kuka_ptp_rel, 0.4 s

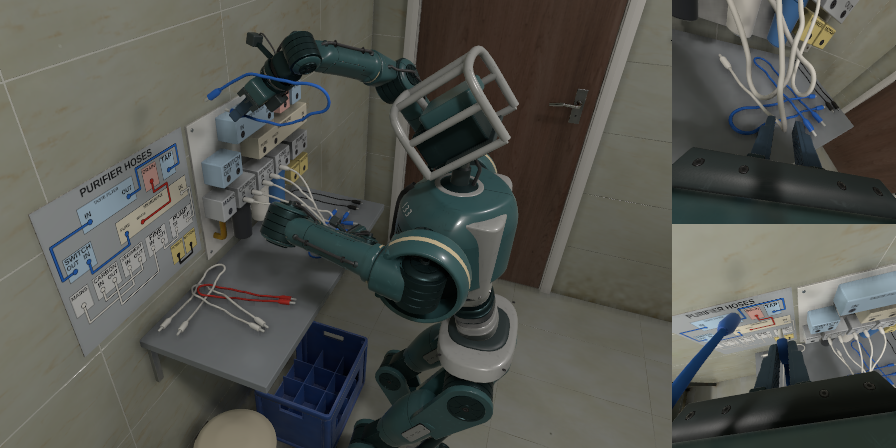R joints 147 -12 -100 50 104 -89 61, 490 96 1370, 73 -4 -68, -3 -100 2, 13. L joints 96 -7 -126 115 3 -67 138, 371 -172 910, 64 -65 -41, -59 -76 28, 25. Torso joints 376. Base. Camera -62 955 1763, 30 -78 -56, -93 -37 1

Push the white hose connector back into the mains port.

R: PTP_REL {A1 0.02, A2 0.06, A3 0.01, A4 0.07, A5 0.00, A6 0.00, A7 0.02}
R: GRIP(0.0)
L: PTP_REL {A1 -0.38, A2 0.10, A3 -0.05, A4 -0.13, A5 -0.66, A6 -0.10, A7 0.30}
L: GRIP(1.8)
